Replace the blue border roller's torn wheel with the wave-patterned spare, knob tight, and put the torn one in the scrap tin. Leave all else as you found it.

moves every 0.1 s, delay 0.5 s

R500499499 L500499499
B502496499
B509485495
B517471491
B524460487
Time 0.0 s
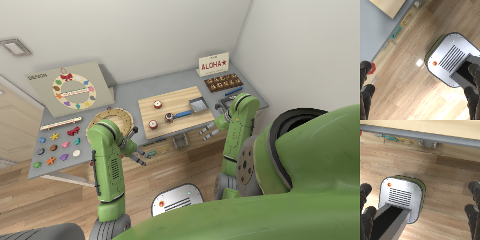C558 R547660338474596507584519550126t518426647i518574647m482574647r482426647e543627264 L446661309511599508582496442126t518574647i518426647m482426647r482574647e450630235

L506501507 B527453485
B528452485
B525457487
B519468490
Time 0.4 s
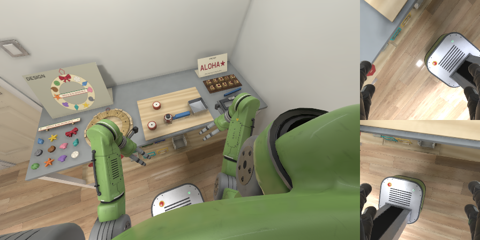C558 R547659339474596508585518550126t518426647i518574647m482574647r482426647e544627265 L447661310512599509582496442126t518574647i518426647m482426647r482574647e451630236

B510482494
hold
hold
hold
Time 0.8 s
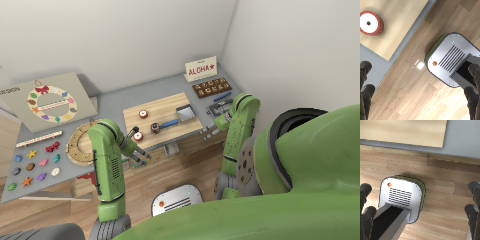C558 R546661337474596507584520550126t518426647i518574647m482574647r482426647e540627260 L446661309511599508582496442126t518574647i518426647m482426647r482574647e447630231

hold
hold
hold
R502501501
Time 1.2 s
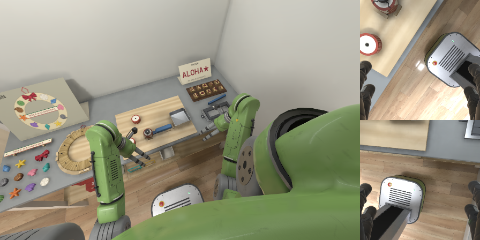C558 R545660336474596507584519550126t518426647i518574647m482574647r482426647e541627262 L445661308511599508582496443126t518574647i518426647m482426647r482574647e449630233

hold
hold
R515504500502493490500t500502500i500498500m500498500r500502500 L497500502501512501500t500498500i500502500m500502500r500498500
R534511505503484479500t500508500i500492500m500492500r500508500 L497502508503526502500t500492500i500508500m500508500r500492500
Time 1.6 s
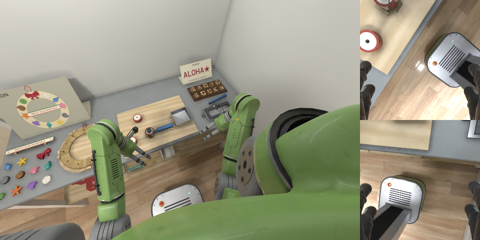C558 R547660338474596507584519550126t518426647i518574647m482574647r482426647e543627264 L446661309511599508582496442126t518574647i518426647m482426647r482574647e450630235

R550512510503476469500t500512500i500488500m500488500r500512500 L497503513504538504500t500488500i500512500m500512500r500488500
R559509514502471463500t500511500i500489500m500489500r500511500 L497504516504546505500t500489500i500511500m500511500r500489500
R562502517499467460500t500508500i500489500m500489500r500511500 L498503518504549505500t500492500i500511500m500511500r500489500
R559493520497466459500t500506500i500489500m500489500r500511500 L499503518504550504500t500494500i500511500m500511500r500489500
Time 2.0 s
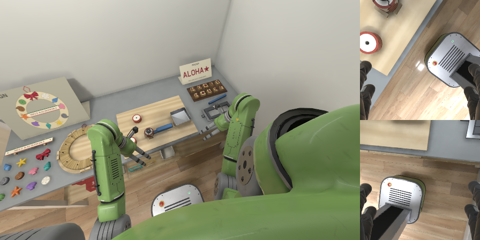C558 R547660338475597507584518551126t518426647i518574647m482574647r482426647e543627264 L446661309511599508581496441126t518574647i518426647m482426647r482574647e450630235

R551484525495465459500t500505500i500489500m500489500r500511500 L500503518504550504500t500495500i500511500m500511500r500489500
R544477528492464458500t500505500i500489500m500489500r500511500e500502500 L501502518505550504500t500495500i500511500m500511500r500489500
R534470533489464458500t500507500i500489500m500489500r500511500 L503502517505550504500t500493500i500511500m500511500r500489500
R524467537488464458500t500508500i500489500m500489500r500511500 L504502517504550504500t500492500i500511500m500511500r500489500
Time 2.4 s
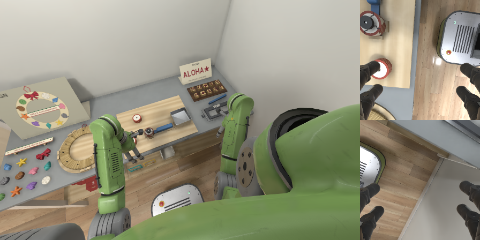C558 R570665342518598509559482578106t518439647i518561647m482561647r482439647e543628265 L445663315510599507534503406106t518561647i518439647m482439647r482561647e449629239

R512465541487464457500t500509500i500489500m500489500r500511500 L506503516504549504500t500491500i500512500m500512500r500488500
R500463544485465456500t500509500i500488500m500488500r500512500 L507502515504549504500t500491500i500512500m500512500r500488500
R486464546484465456500t500509500i500488500m500488500r500512500 L507502513503550503500t500491500i500510500m500510500r500490500
R473466547484465456500t500508500i500488500m500488500r500512500 L507503512503551503500t500492500i500505500m500505500r500495500
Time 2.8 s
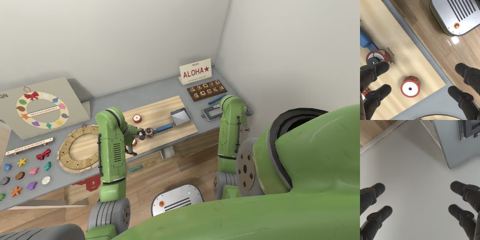C558 R593658354563575521498474597086t518446647i518548647m482548647r482452647e544631266 L445665324509599506462509408087t518554647i518452647m482452647r482548647e448626246

R459471546484465455500t500511500i500487500m500487500r500513500 L508503511503550503500t500489500i500503500m500503500r500497500
R448476544485466454500t500512499i500487499m500487499r500513499 L508503510503550503500t500496500i500507499m500507499r500493499
R437483540485466453500t500513499i500487499m500487499r500513499 L508503508503550503500t500486496i500523493m500523493r500477493
R428490535486466453500t500513500i500492500m500492500r500508500 L507503507503550503500t500496500i500500499m500500499r500500499
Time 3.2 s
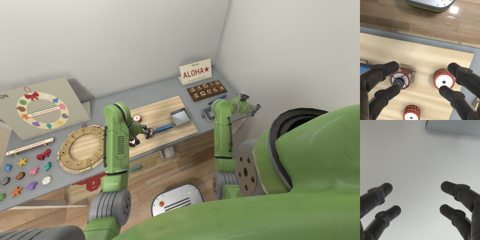C558 R597642373580537547445514582062t518457647i518535647m482535647r482465647e543633267 L448666331507600505410508458062t518543647i518465647m482465647r482535647e448623252

R420499528487465452500t500512500i500495500m500495500r500505500 L507504506503550503500t500498500i500494501m500494501r500506501
R414507520489465452500t500511500i500496500m500496500r500504500 L506504505502550502500
R411517510490465452500t500503499i500493498m500493498r500507498 L504504504502550502500
R410524501492465452500t500512495i500477490m500477490r500523490 L503504503502550502500
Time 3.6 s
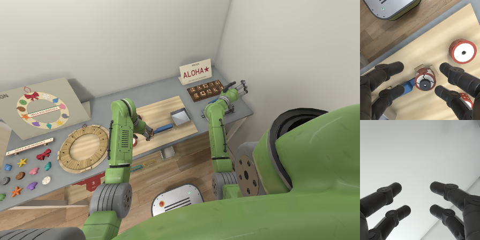C558 R579630393562505578442570542034t518470647i518520647m482520647r482480647e543634267 L451668335506600503405505531046t518534647i518472646m482472646r482528646e449620257

R412530490495464452500t500504500i500499500m500499500r500501500 L502504502502550502500
R415534481497463453500t500507498i500493497m500492497r500508497 L501504502502551502500
R421536472499462453500t500509497i500491496m500487494r500513494 L499505503502551502500
R429536465501461454500t500498501i500505502m500503501r500497501e499492504 L498505503501550502500
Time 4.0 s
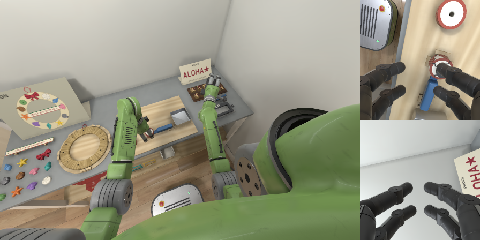C558 R543631406516494599492599507012t518485646i518513647m482513647r482487647e543633267 L454670338505600503451500587042t518530646i518471646m482471646r482529646e450618260

R440538459503461455500t500498502i500508503m500505502r500495502 L497505504501550502500
R450539455504462456500m500505502r500495502 L495506505501550502500
R464540454504463460500 L494507506501551502500
R477540456504466464500 L494507506501550501500
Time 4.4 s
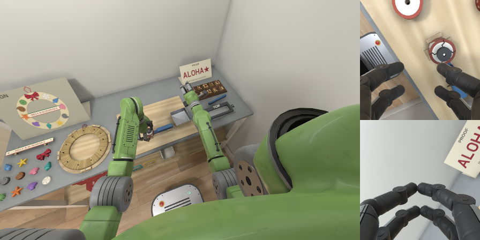C558 R506644401466508594555583512000t518490645i518504644m482506645r482494645e543626268 L454672340503600502523497597043t518530646i518470646m482470646r482530646e451615261

R488537461503471470500 L494507507500547501500
R495533466501475475500 L494507508500543501500
R500527472500480481500 L495506507500536501500
R502520479499486486500 L496505505500528501500
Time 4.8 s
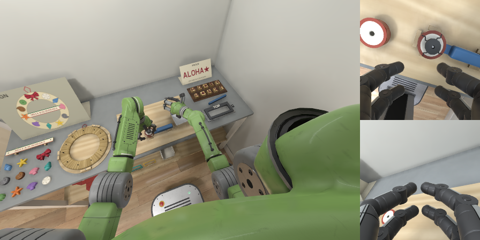C558 R481661384436538567577536553005t518489646i518510646m482510646r482490646e542623269 L453675342502600501582498557043t518530646i518470646m482470646r482530646e451613264

R502511488499492492500 L498502502500516500500
hold
L500499499501500500500
hold
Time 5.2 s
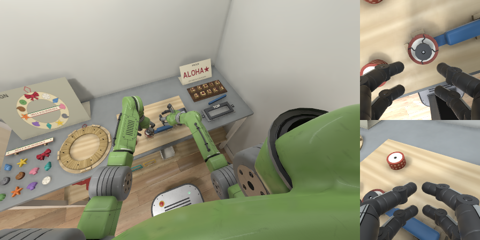C558 R476677368435563543558504581006t518489647i518511646m482511647r482489647e542623269 L450678346501600500600499493043t518530646i518470646m482470646r482530646e450611268

hold
hold
hold
R501503500 L500503500500502500500i500501500m500501500r500499500
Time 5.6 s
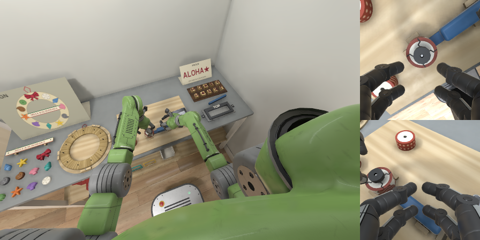C558 R477681364438570536550500587006t518489647i518511646m482511647r482489647e542622270 L450679347501600500596499473043t518530646i518470646m482470646r482530646e450610270

R501507501 L501507501500505500500t500492499i500511498m500511498r500489498
R502510502 L501511502500507500500t500498500i500502500m500502500r500498500
R502511502501501500500 L501514503500508500500t500494499i500508498m500508498r500492498
R502512501 L501514503500507500500t500501501i500497501m500497501r500503501
R501512500 L501513500500505500500i500498501m500498501r500502501
R501510499500500501500 L500510499
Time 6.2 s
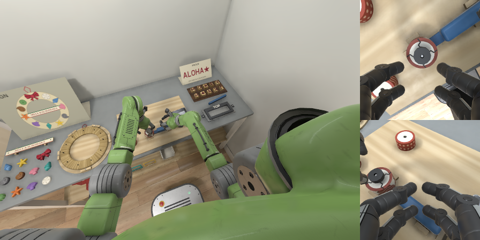C558 R477682364438570536550500587006t518489647i518511646m482511647r482489647e542622270 L450680347500600500596500473043t518530646i518470646m482470646r482530646e450611270

R501507499 L500507499
L500504499
hold
hold
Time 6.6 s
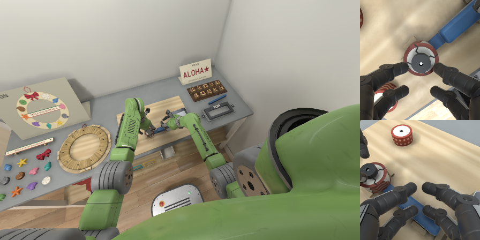C558 R478687365438569537550499586006t518489647i518511646m482511647r482489647e541624271 L450685349500600500593500463031t518525646i518477645m482477645r482523645e450612272

Rm500501500
R500504498 Lt500497500i500503500m500503500r500497500
Rm500502500 Lt500491500i500508500m500508500r500492500
L500500500500499501500t500496500i500503500m500503500r500497500
